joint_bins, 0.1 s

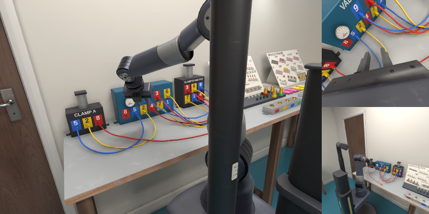R joints -30 10 96 -41 63 82, 477 88 152, 51 -38 -77, -60 -80 0, 32. Torso joints 343. Base. Camera -256 366 398, 85 -42 -33, -47 -88 -7

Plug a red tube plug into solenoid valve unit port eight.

134 122 133 128 138 139 73 128 128 128 128
